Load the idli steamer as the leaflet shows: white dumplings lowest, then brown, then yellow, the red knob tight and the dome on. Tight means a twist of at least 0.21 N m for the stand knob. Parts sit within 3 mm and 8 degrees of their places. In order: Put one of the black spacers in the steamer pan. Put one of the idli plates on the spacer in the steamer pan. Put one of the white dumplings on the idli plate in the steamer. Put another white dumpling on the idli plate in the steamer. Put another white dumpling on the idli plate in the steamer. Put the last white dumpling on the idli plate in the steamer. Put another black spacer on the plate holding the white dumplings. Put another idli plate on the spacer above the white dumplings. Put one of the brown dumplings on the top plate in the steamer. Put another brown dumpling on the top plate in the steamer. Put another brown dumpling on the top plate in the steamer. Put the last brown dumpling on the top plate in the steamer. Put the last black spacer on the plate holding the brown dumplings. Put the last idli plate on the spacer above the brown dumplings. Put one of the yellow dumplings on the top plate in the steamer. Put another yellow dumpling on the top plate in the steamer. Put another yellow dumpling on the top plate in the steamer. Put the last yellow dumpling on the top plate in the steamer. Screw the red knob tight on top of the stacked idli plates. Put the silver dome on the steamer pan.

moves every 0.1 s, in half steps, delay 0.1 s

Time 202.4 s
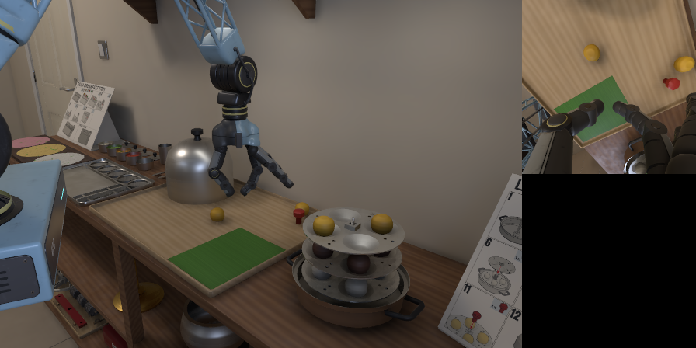C520 R480593492500600500598500518011t500481676i530624657m500515678r470624657e438430438

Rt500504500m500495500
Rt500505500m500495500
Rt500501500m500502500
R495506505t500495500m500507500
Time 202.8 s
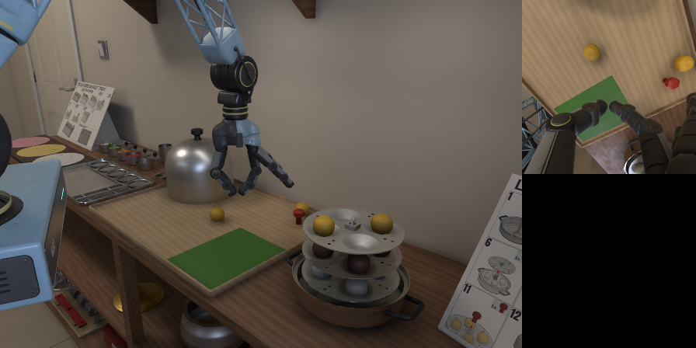C520 R481592492500600500598500518000t500486676i530624657m500509678r470624657e438430438

R489512515t500491500m500511500
R475526533t500489500m500512500
R464538548t500488500m500512500
R453548560t500488500m500511500
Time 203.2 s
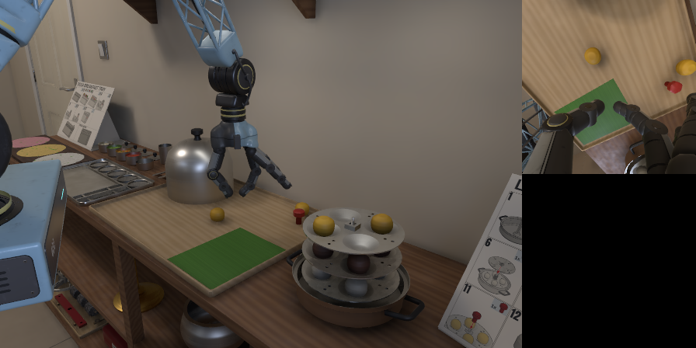C520 R478595495500600500598500517017t500479676i530624657m500519678r470624657e438432441

R450550565t500488500m500511500
R453546560t500488500m500511500
R460540550
R472530537
